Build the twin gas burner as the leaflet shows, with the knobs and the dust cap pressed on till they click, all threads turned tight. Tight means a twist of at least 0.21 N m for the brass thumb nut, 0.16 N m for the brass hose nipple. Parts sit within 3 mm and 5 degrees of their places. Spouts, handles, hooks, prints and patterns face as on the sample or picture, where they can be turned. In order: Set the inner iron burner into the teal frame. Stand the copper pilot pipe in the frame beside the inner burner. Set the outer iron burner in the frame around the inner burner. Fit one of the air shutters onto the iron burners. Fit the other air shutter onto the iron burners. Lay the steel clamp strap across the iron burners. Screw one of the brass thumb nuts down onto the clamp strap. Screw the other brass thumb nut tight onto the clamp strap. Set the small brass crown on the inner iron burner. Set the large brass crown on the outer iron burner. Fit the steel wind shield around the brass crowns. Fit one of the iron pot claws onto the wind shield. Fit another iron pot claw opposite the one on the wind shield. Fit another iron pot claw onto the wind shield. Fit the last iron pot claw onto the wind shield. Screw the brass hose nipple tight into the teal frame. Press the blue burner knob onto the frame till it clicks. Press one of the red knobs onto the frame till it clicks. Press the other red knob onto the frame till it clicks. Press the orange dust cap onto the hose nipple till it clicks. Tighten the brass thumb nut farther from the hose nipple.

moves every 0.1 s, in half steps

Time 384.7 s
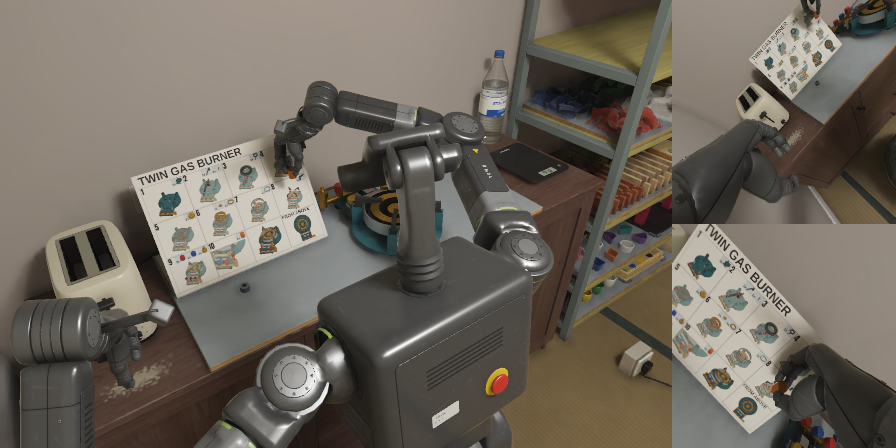C536 R466653523500600500429500571010t515535623i523560625m506561625r490543556l478542551e560626497 L416647369500600500529500404033t515477624i523429626m506429626r490460566l478461560e426657296

R575498582500512500500
R575498582500512500500
R571498583500512500500e536504502
R548498584500516500500
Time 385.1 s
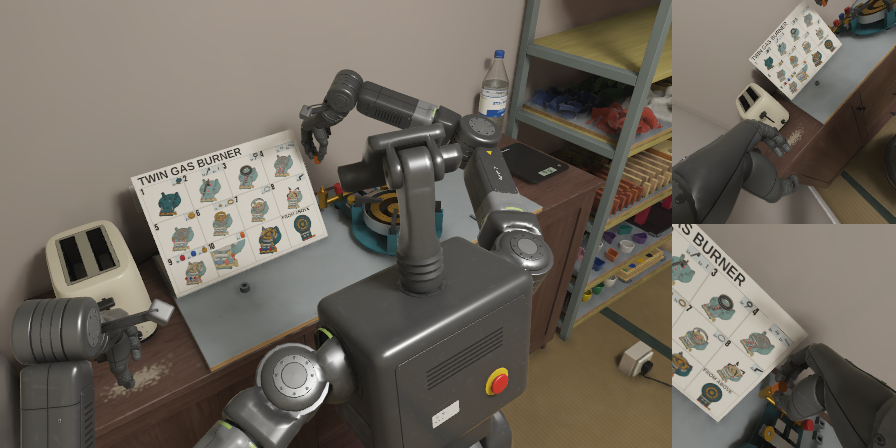C536 R481653541500600500436500577010t515535623i523560625m506561625r490543556l478542551e568628498 L416647369500600500529500404033t515477624i523429626m506429626r490460566l478461560e426657296

R519504578500522500500
R490534557502520500500
R476570532502514498500
R482596511502508498500t499512496i499493497
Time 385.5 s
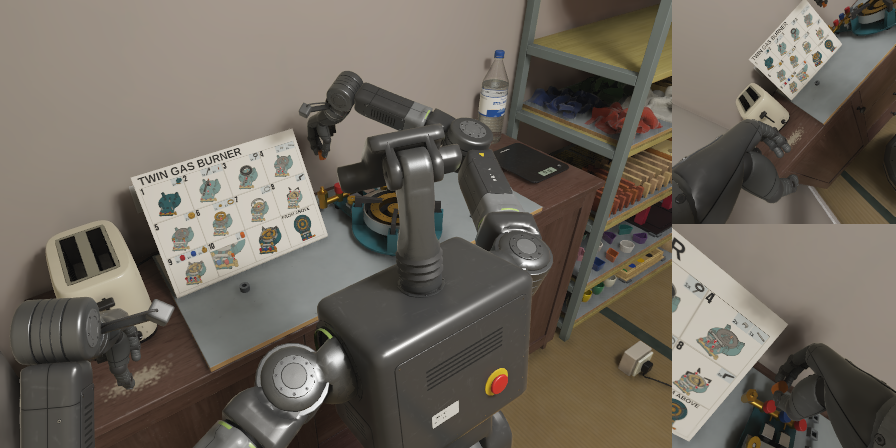C536 R481660553500600500446501584010t515535623i523560625m506561625r490543556l478542551e563631499 L416647369500600500529500404033t515477624i523429626m506429626r490460566l478461560e426657296

R495598503e509542508
R502582498500500502500e513534506
R504556499e510524504
R502528498
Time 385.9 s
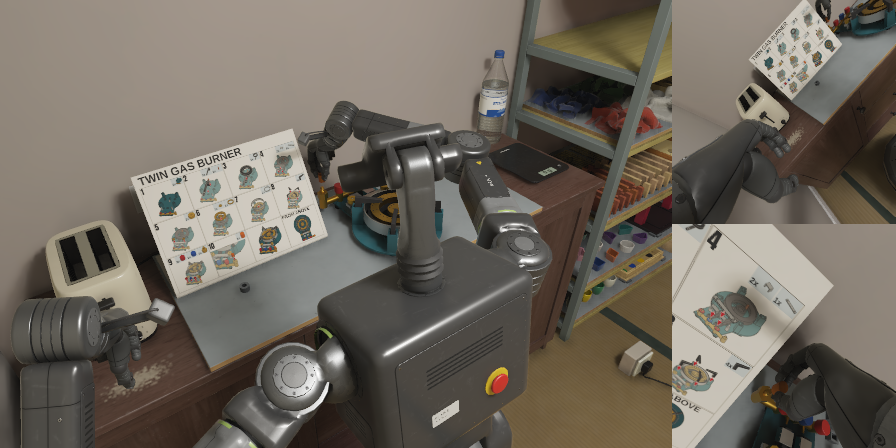C536 R480677553500600500447500585010t513535623i523559624m506561625r490543556l478542551e565638500 L416647369500600500529500404033t515477624i523429626m506429626r490460566l478461560e426657296

hold
hold
hold
R500504500
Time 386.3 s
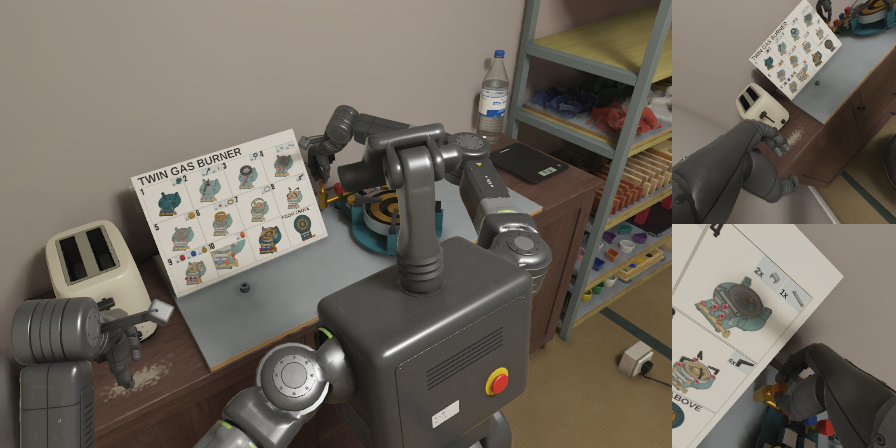C536 R480679553500600500447500585010t513535623i523559624m506561625r490543556l478542551e565639500 L416647369500600500529500404033t515477624i523429626m506429626r490460566l478461560e426657296

R498512500t502512496i499495498
R498518500
R500520500
R502520498
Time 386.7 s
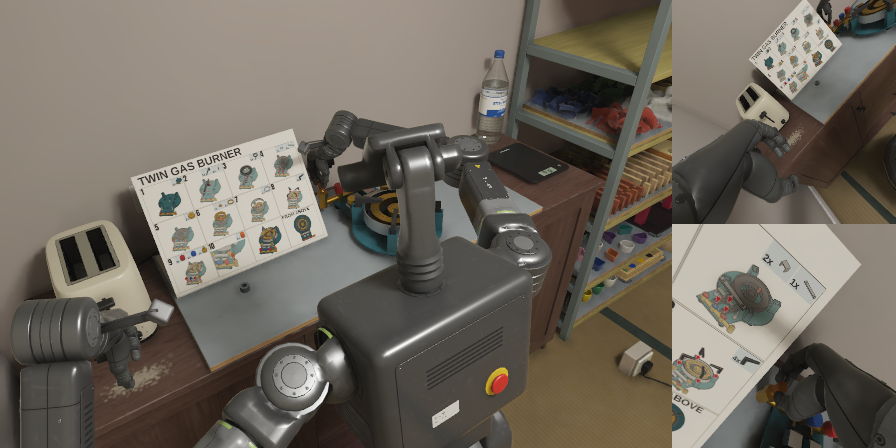C536 R479683553500600500447500585010t514535623i523560624m506561625r490543556l478542551e564641500 L416647369500600500529500404033t515477624i523429626m506429626r490460566l478461560e426657296

R502518498
R502510500
hold
hold
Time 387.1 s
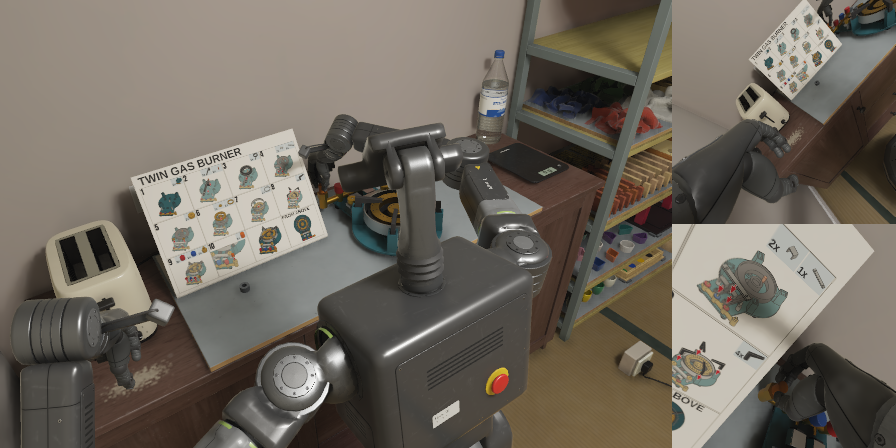C536 R480685553500600500447500585010t514534623i523560624m505561624r490543556l478542551e565642500 L416647369500600500529500404033t515477624i523429626m506429626r490460566l478461560e426657296

R502500500500502500500t501510497i500496499m500495498
Rt500503499i500499499m500498499
Rt500499500i500501500m500501500
R504496503t500499500m500501500
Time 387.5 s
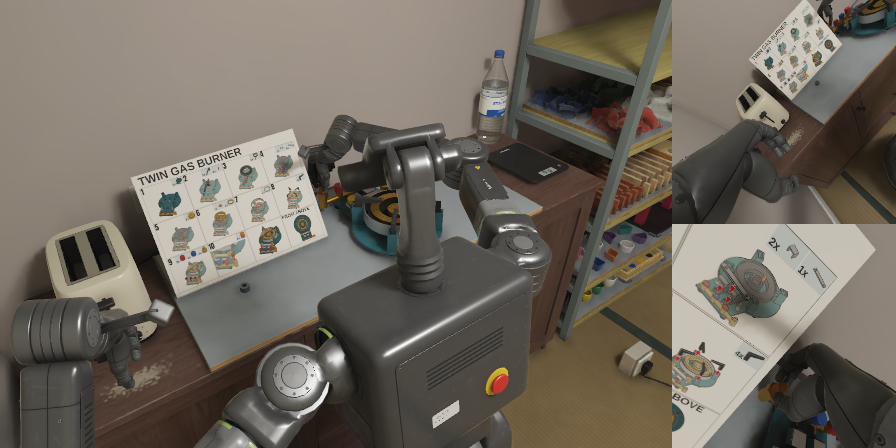C536 R480685553500600500448500585013t514533624i523561624m505562625r490543556l478542551e564642500 L416647369500600500529500404033t515477624i523429626m506429626r490460566l478461560e426657296

R504488503t500499500i500502500m500502500
R504480503t500498500i500503500m500503500
R502476500t500497500i500503500m500503500
R502476500t501501501i500501502m501498501r501497510l501497508
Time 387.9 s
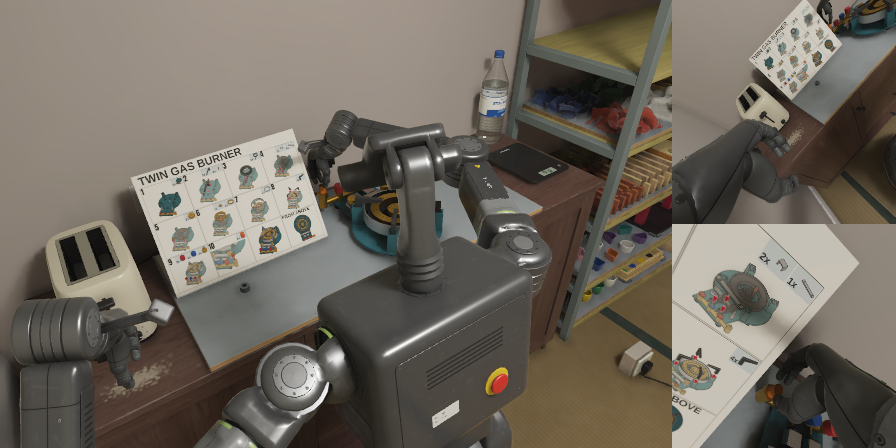C536 R480681554500600500448500585019t514530624i523564624m506565625r490543556l478541552e564641500 L416647369500600500529500404033t515477624i523429626m506429626r490460566l478461560e426657296

R502482500t502503501i500499501
Rt501504500i500497500m500496500
Rt501505500i500495500m500495500
R502500500t500504500m500495500
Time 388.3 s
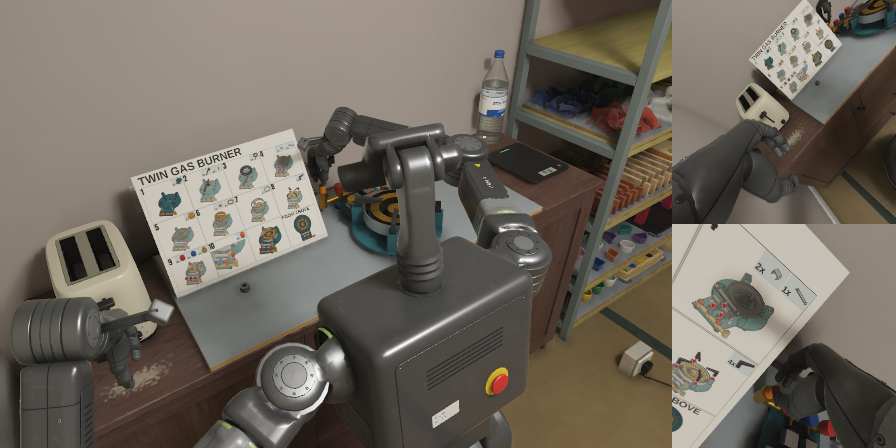C536 R480680554500600500448500585009t515535624i524560625m506559625r491540566l479539559e564640500 L416647369500600500529500404033t515477624i523429626m506429626r490460566l478461560e426657296

Rt500503500i500496500m500496500
Rt500502499i500498499m500498499
Rt501507498i500496499m500497498r500500499l500501499
Rt500501500i500499500m500499500r499500500l500501500
Rt500503500i500499500m500498500r500500499
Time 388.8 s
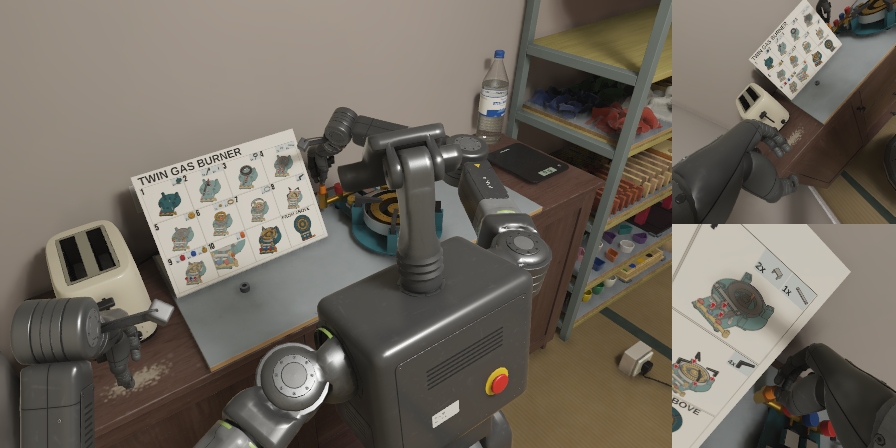C536 R480680554500600500448500585000t516541623i524556625m506555624r490540565l479539559e564640500 L416647369500600500529500404033t515477624i523429626m506429626r490460566l478461560e426657296

Rt500506498i499497499m500497499r500500497l500500498
Rt500498501i500500501m500501501r500500501l500500501
R504502499
R505508497m500502501
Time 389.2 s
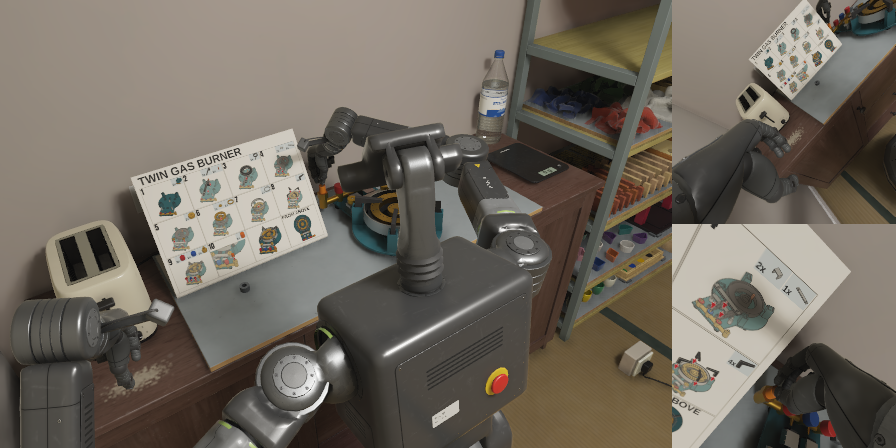C536 R480680554500600500448500585001t515540624i523556626m506555625r490540566l478539559e564640500 L416647369500600500529500404033t515477624i523429626m506429626r490460566l478461560e426657296

R504514499500498500500
R502518500
R504524499
R504530499m500502502
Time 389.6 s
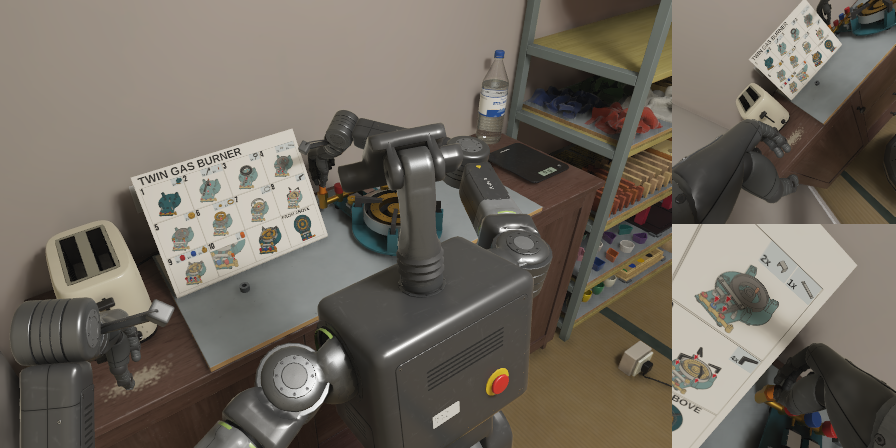C536 R480682554500600501447499585002t515538625i524556626m506554624r490540566l478539560e565641500 L416647369500600500529500404033t515477624i523429626m506429626r490460566l478461560e426657296

R504536499m500503503
R504542499t499499500m500503503
R504546499e504512501
Rm501504504
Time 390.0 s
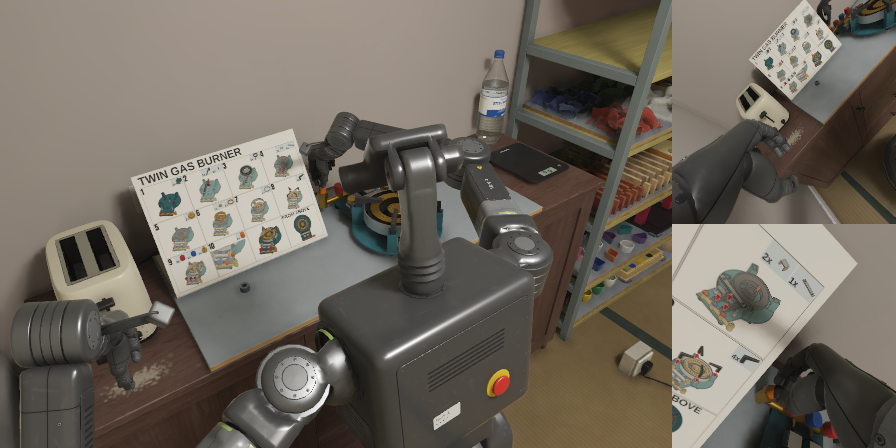C536 R480682554498600502447497585002t515538624i524556626m506554623r490540566l478539560e565642500 L416647368500600500529500404033t515477624i523429626m506429626r490460566l478461560e426657296

Rt500499500
Rm501505504
Rm501505505
R504546499m501506505
R504548499
R504552499m501507506
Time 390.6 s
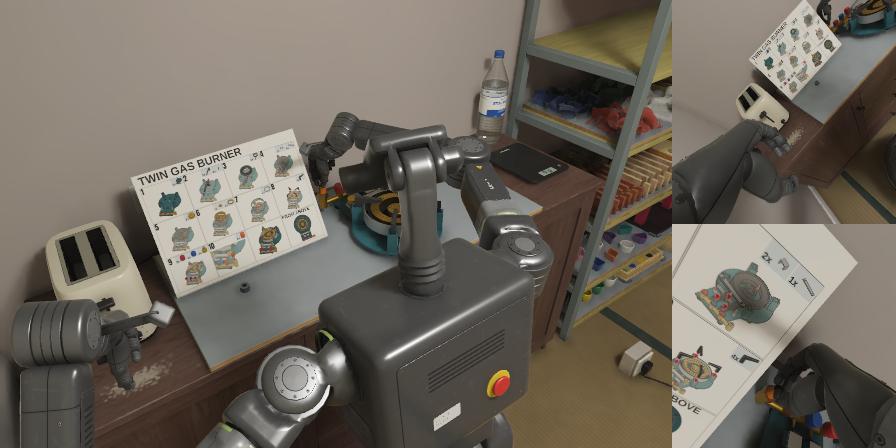C536 R480682554499600502447497585002t515538624i524556626m506554623r490540566l478539560e565641500 L416647369500600500529500404033t515477624i523429626m506429626r490460566l478461560e426657296

hold
Rt499500501m501508507
Rm501509507
hold
Rm501511507
R504546499
R504530499m501512507
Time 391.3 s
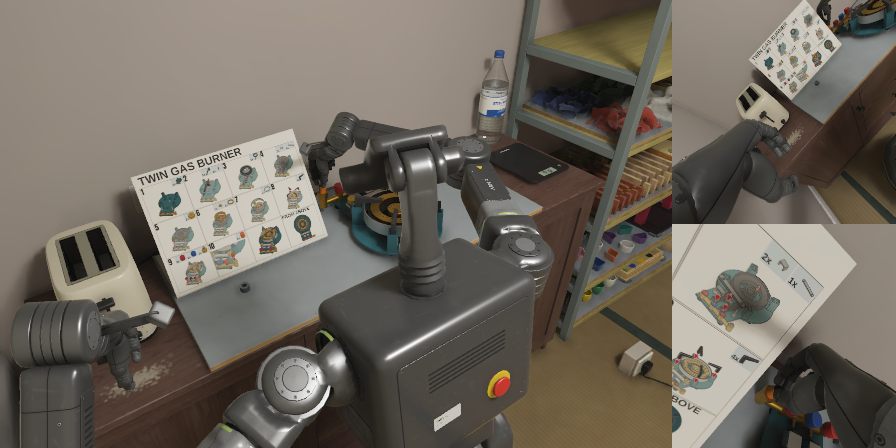C536 R480682554499600502447497585002t515538625i524556626m506554624r490540566l478539560e565641500 L416647368500600500529500404033t515477624i523429626m506429626r490460566l478461560e425657296

R504514499t499494500i500505499m501518507
R504500499t499486500i500510500m500526507
R504492499t499484500i500510500m500528506
R502494500t500493500m500523503
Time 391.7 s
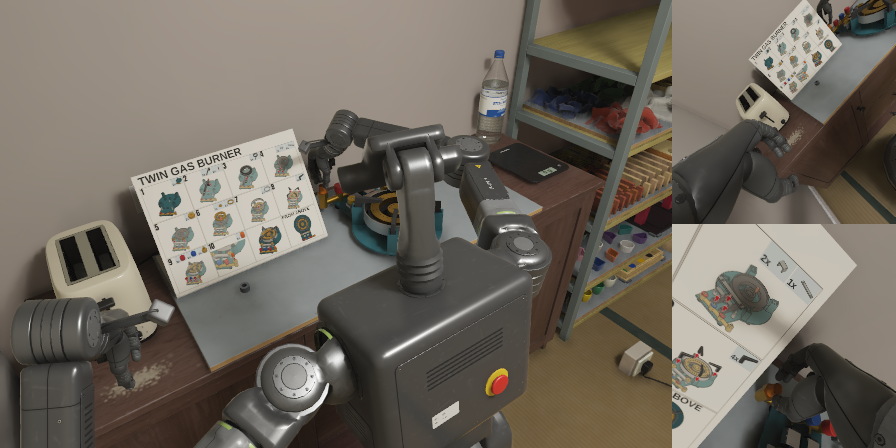C536 R480681554501600500447500585029t514526625i524565626m506576630r490540566l478539560e565641500 L416647369500600500529500404033t515477624i523429626m506429626r490460566l478461560e426657296

Rt501499500m500496497
Rt501502500m500488496
R502502500m500488496
R502512500
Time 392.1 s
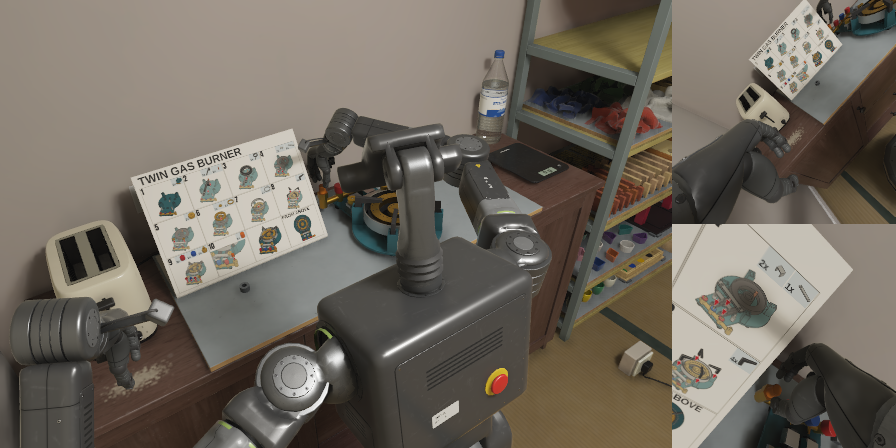C536 R480681553500600500447500585027t515526625i524567626m506570626r490540566l478539560e564640500 L416647369500600500529500404033t515477624i523429626m506429626r490460566l478461560e426657296

R502522500
R504524501
R504516501
R502508498
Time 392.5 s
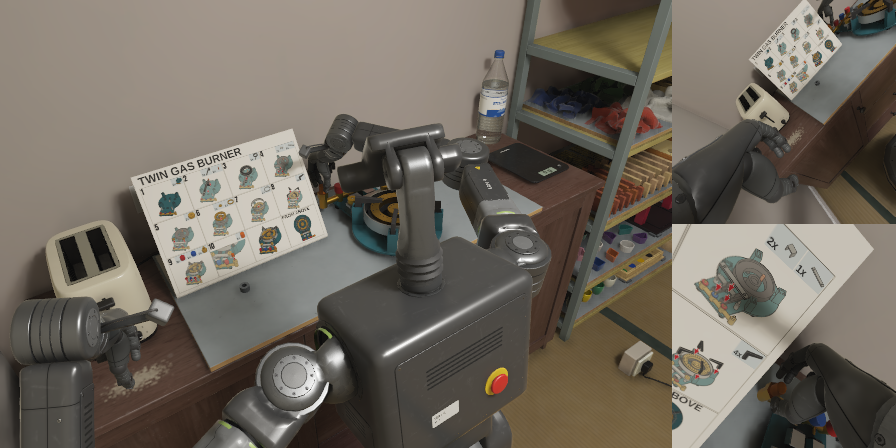C536 R480685554500600500447500585026t515526625i524567626m506568625r490540566l478539560e565642500 L416647369500600500529500404033t515477624i523429626m506429626r490460566l478461560e426657296

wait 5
R502500500
hold
hold
R502500500
hold
hold
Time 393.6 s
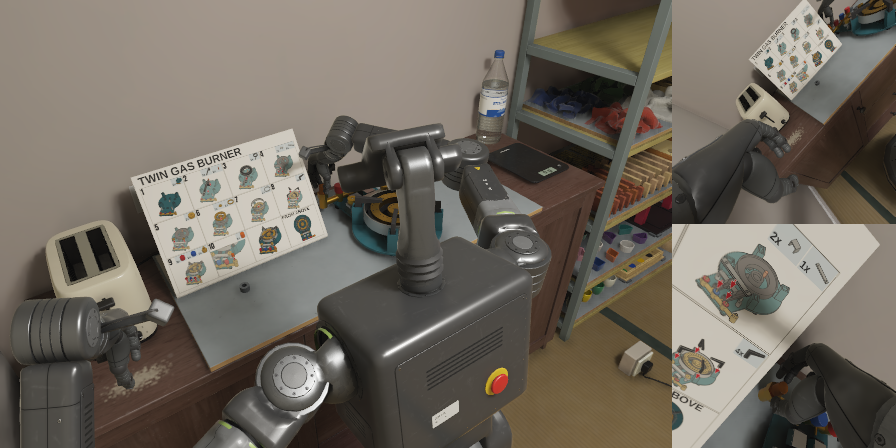C536 R480686554500600500447500585026t515526625i524567626m506568625r490540566l478539560e565643500 L416647369500600500529500404033t515477624i523429626m506429626r490460566l478461560e426657296

R502500498500502502500t500506500i500494500m500495500
hold
R504498501500502500500t500505500i500494500m500495500
Ri500498500
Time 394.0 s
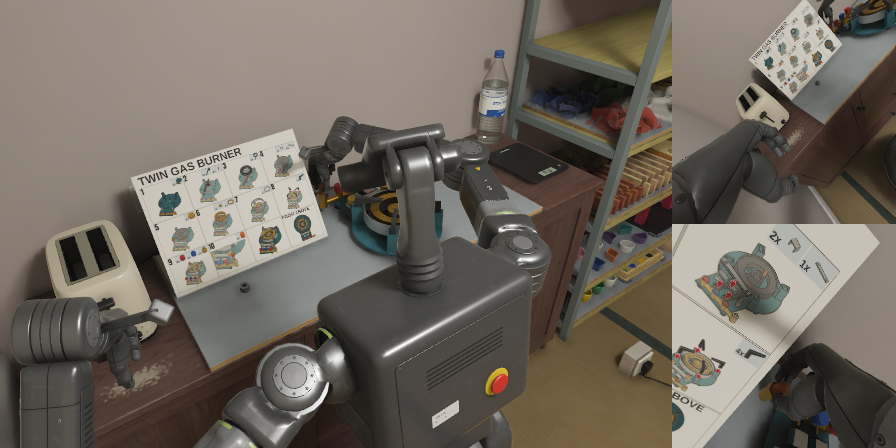C536 R480686553500600500448500585015t515531625i524561626m506563625r490540566l478539560e565643500 L416647369500600500529500404033t515477624i523429626m506429626r490460566l478461560e426657296

R502498500t500505498i500497499m500498499r500500499l501500499
Rt500506498i500497499m500498499r500500497l501500497
R502496500t500507498i500497499m500497499
R502492500r500500497l500500497
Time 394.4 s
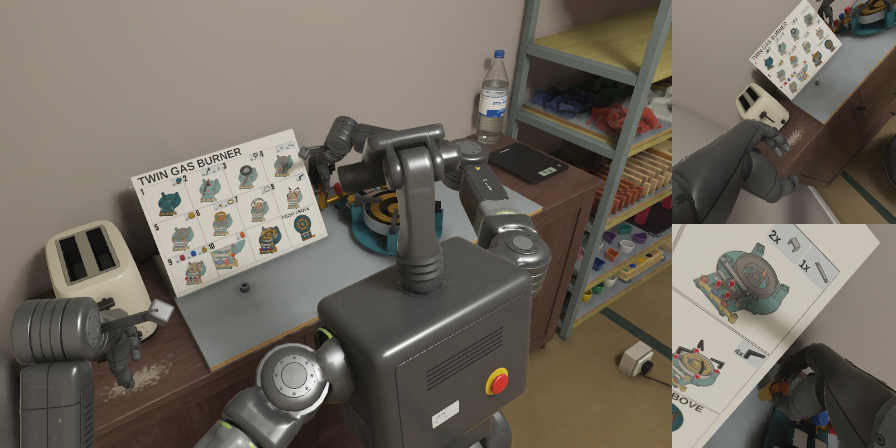C536 R480686554500600500448500586013t515533624i524559625m506561625r490540563l479540557e565643500 L416647369500600500529500404033t515477624i523429626m506429626r490460566l478461560e426657296

R502490500r500500497
R502490500500498500500l500500498
R502488498r500501498l500501498
R502488498
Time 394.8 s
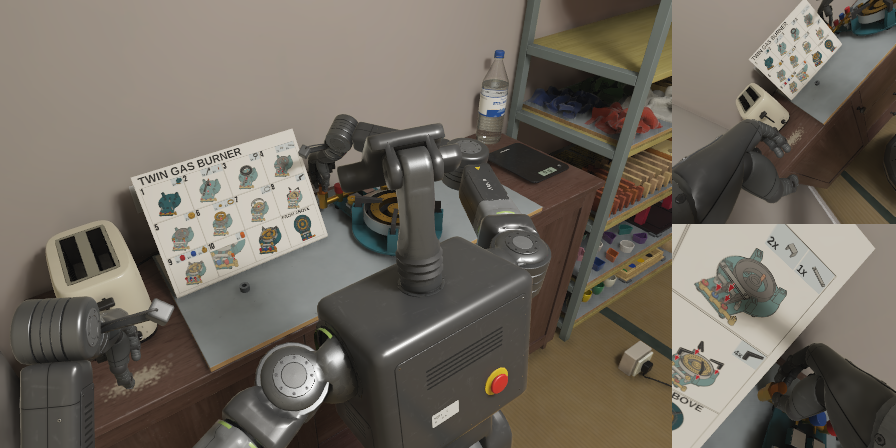C536 R480685553501600500448501585012t515533624i524559625m506561625r490540560l478540554e565642500 L416647369500600500529500404033t515477624i523429626m506429626r490460566l478461560e426657296

hold
R502492500t501506499r500501499
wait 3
Rt500503499i500499500m500499499
Rt500500499i500499500m500500501
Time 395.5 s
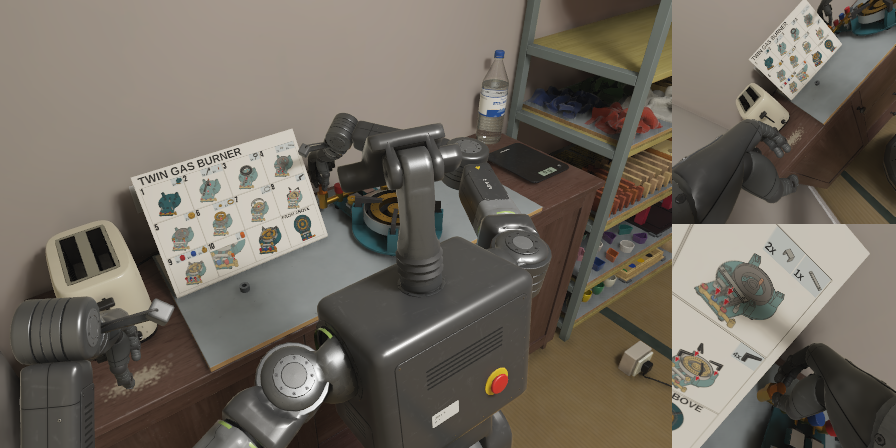C536 R480684554500600500448501585013t515532625i524559625m506561625r490542559l478541554e565642500 L416647369500600500529500404033t515477624i523429626m506429626r490460566l478461560e426657296

R502496498500502500500t500499500i500501500m500501500
R502494498t500498500i500502500m500502500
R502486498t500498500i500503500m500503499
R504474501500498502500t500497500i500504500m500503500e500482500
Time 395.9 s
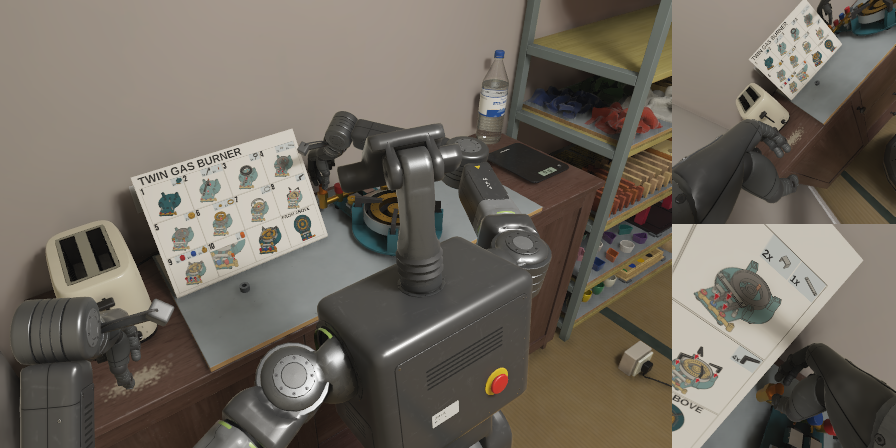C536 R480682553500600499448501586018t515530624i524562625m506564625r490542559l478541554e564641500 L416647369500600500529500404033t515477624i523429626m506429626r490460566l478461560e426657296

R504466501t500496500i500506500m500504500r500499503l500499502
R504466501r500498503l501498503
R502478498r500498503
Rr500500502l501499502
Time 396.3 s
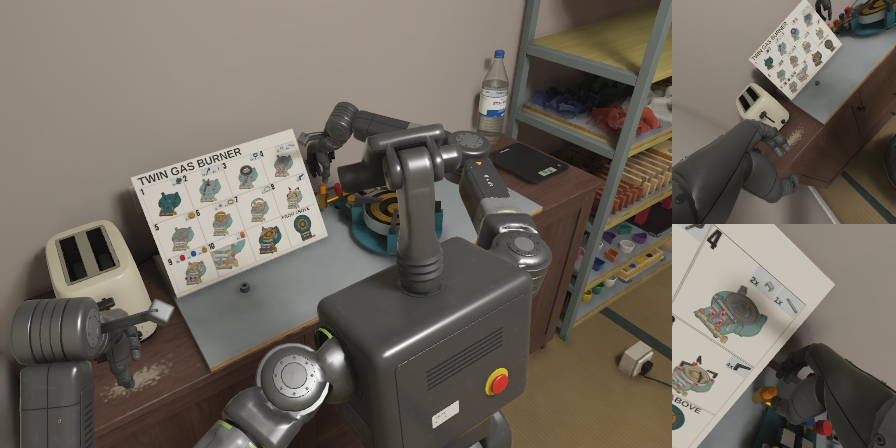C536 R480677553500600500448500585025t515527624i524567625m507567625r490539563l479539557e564638500 L416647369500600500529500404033t515477624i523429626m506429626r490460566l478461560e426657296

Rr500500502l500500502
Rr500500502
Rr500500502
R506490501t500496500i499504500m500503500l500500501
R512474502
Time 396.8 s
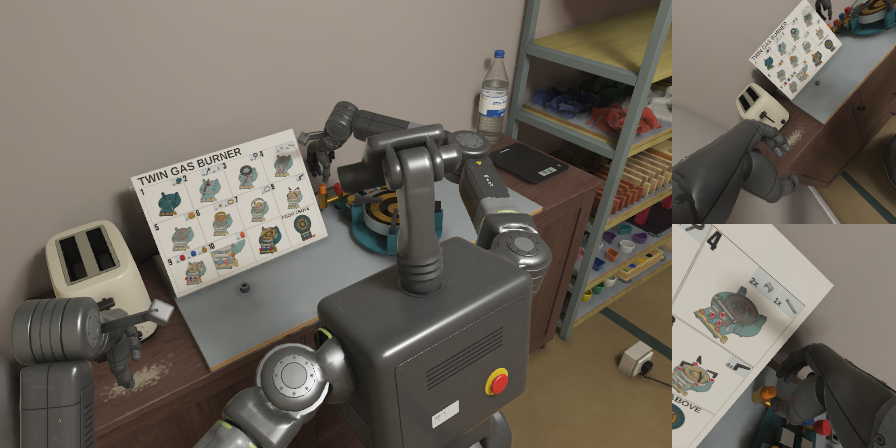C536 R480676554500600499447500585030t515524625i524569625m507569625r491540565l479539559e564638500 L416647369500600500529500404033t515477624i523429626m506429626r490460566l478461560e426657296

R533470506500502500500
R567484510500504500500
R597500515500506500500
R609512517500508500500e590508495
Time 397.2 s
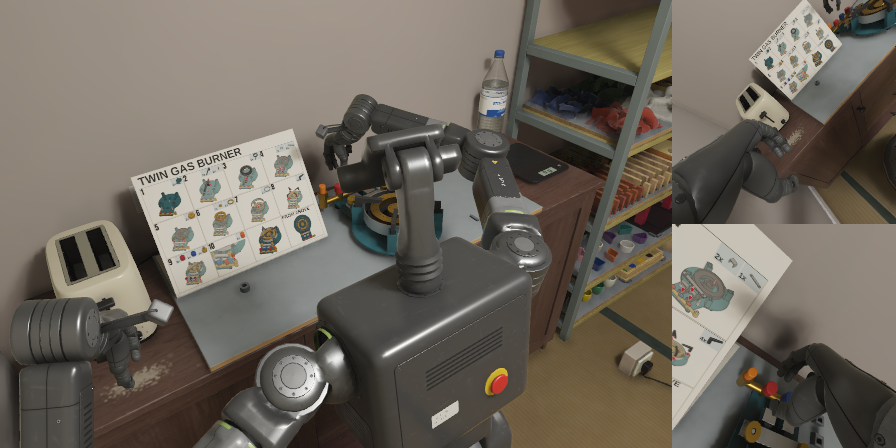C536 R495673556500600500450500587033t515522625i523571625m507570625r490540566l479539559e574638500 L416647369500600500529500404033t515477624i523429626m506429626r490460566l478461560e426657296

R607516517500508500500e589508489
R605516516500508500500e584510486
R603518516500508500500e576514485
R601522516500506500500e574514481
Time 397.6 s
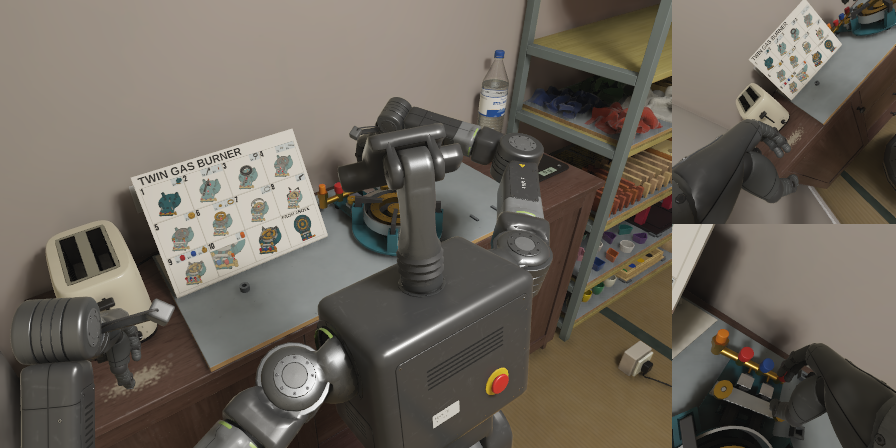C536 R516677560500600500455500590033t515522625i523571625m507570625r490540566l479539559e592640498 L416647369500600500529500404033t515477624i523429626m506429626r490460566l478461560e426657296

R581528512500504500500
R548536506
R516532503498502500500
R502516500
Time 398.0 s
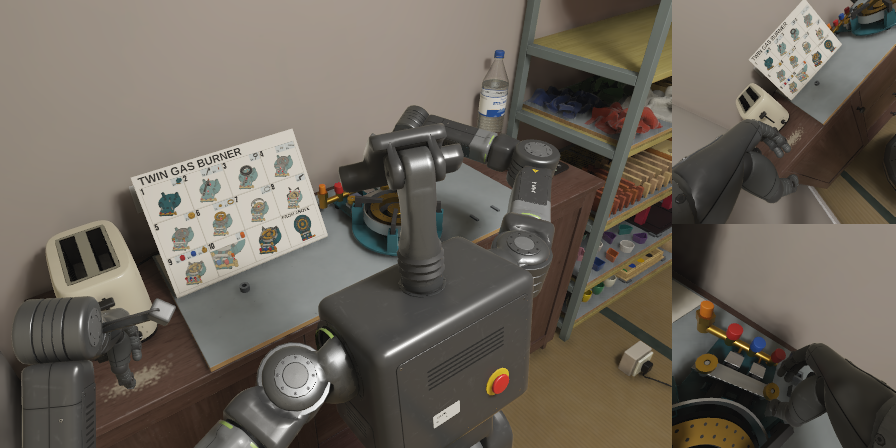C536 R525684561500600499457500590033t515522625i523571625m507570625r490540566l479539559e601643495 L416647369500600500529500404033t515477624i523429626m506429626r490460566l478461560e426657296

hold
hold
R502498500
R502500500
R502512500
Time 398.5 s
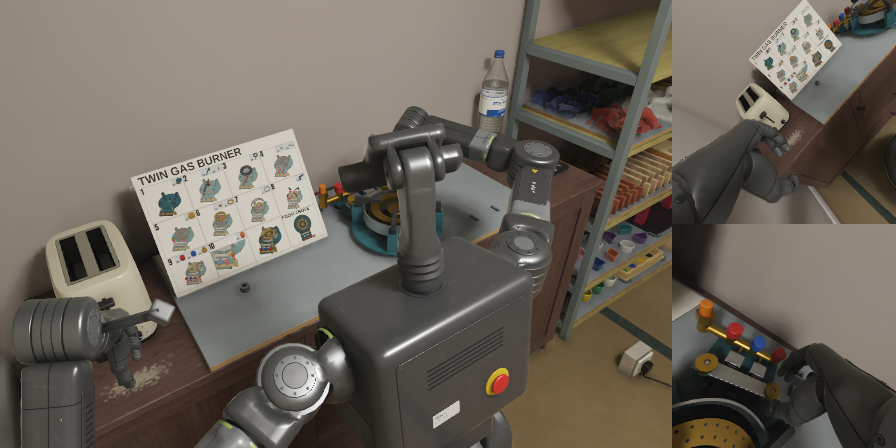C536 R525684561500600499457500590033t515522625i523571625m507570625r490540566l479539559e601643495 L416647369500600500529500404033t515477624i523429626m506429626r490460566l478461560e426657296

R500526502t500504500i500497500m500497500
R500532502t500506500i500492500m500491500
R500532500t500506500i500489500m500495500
R500520500t500505500i500495500m500494500
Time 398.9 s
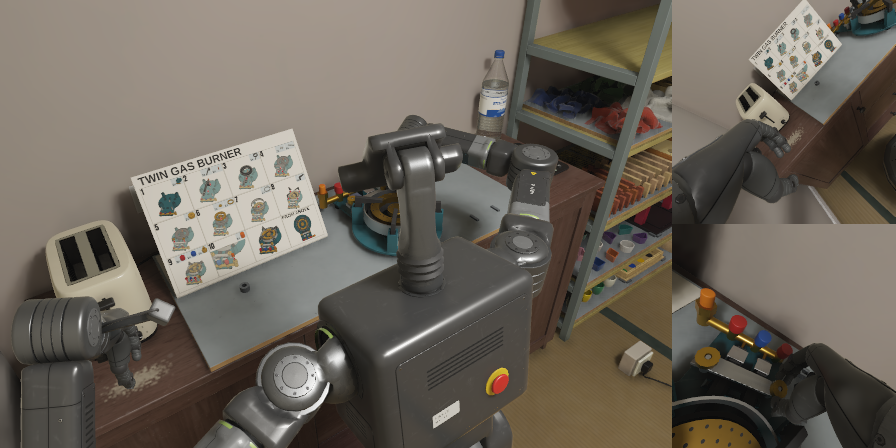C536 R525691561500600499457500590022t514527625i524563626m507564626r490540566l479539559e601645495 L416647369500600500529500404033t515477624i523429626m506429626r490460566l478461560e426657296

Rt501502500i500500499m500499500
Rt502517495i499493497m499492497r500501499l500501499
R500502498500504500500t504532487i498485495m499485493r500500497l501500498
R500500500500520500500t504533487i498485495m499485493l501501497
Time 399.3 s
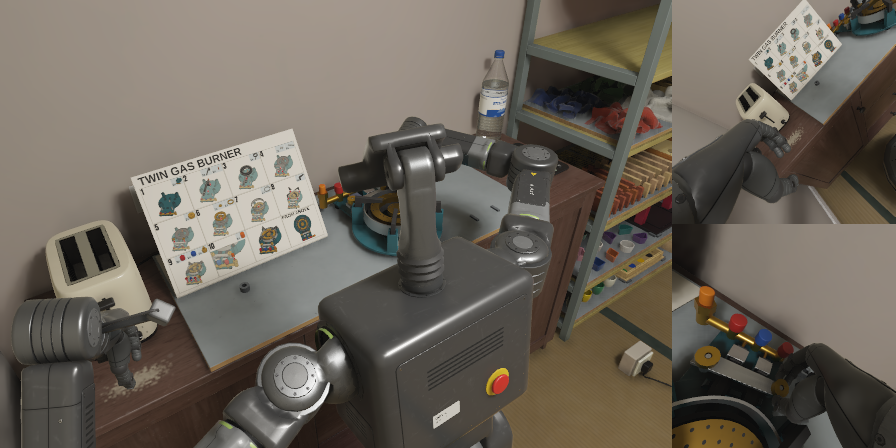C536 R525691561500600500459500591018t513529624i524563625m506563625r491540564l479539558e601646495 L416647369500600500529500404033t515477624i523429626m506429626r490460566l478461560e426657296

R500500500500536500500t505532487i498484495m499485493r500500497
R500500502500546500500t507535484i497482493m499482491r500500497l501500497
R502500502500548500500t510538481i496481492m499480490l500500498
R502500500500550498500i496483493r499500497l500500498e468488511
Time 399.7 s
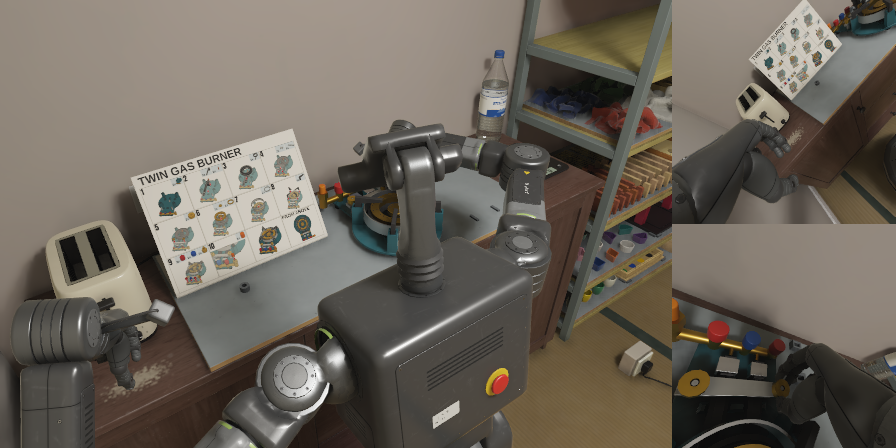C536 R524691561499600500489500599016t507530623i524561624m504563625r491540560l479539555e597645496 L416647369500600500529500404033t515477624i523429626m506429626r490460566l478461560e426657296

R502498500500550498500t514538481l500500498
R504498501500550500500t517538482i497483493r500501497l500501498
R502498502500550500500
R504498503498552500500t517536483l500501498
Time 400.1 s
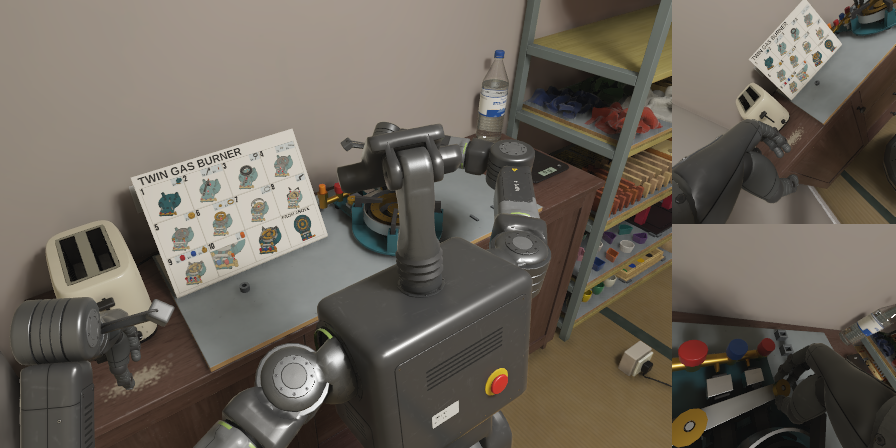C536 R524691561500600500524500597015t509531623i524560624m502563625r490541557l479541552e590644499 L416647369500600500529500404033t515477624i523429626m506429626r490460566l478461560e426657296

R506498503498548500500t514534484i496485494m503481491r499501499
R506498501500532500500l500501499
Rt517533485i497487494r500501499
Rt518531486i497488495m499482491r500502499
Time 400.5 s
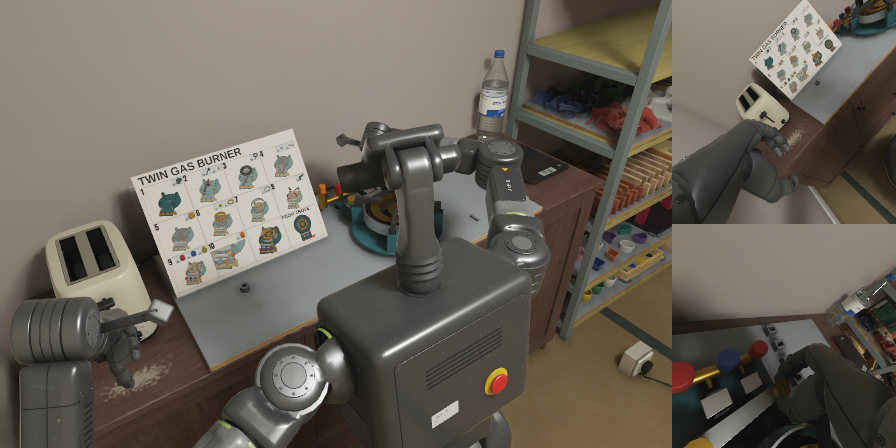C536 R524691561500600500541500591015t508531623i525559624m507564626r490542556l478542551e584644500 L416647369500600500529500404033t515477624i523429626m506429626r490460566l478461560e426657296

Rt518530487
Rt518529488
Rt510515496i498494498m501490496
R506498501498504500500t499500500i501500500m501500500r500499500
Rt500499500i500501500m501501500
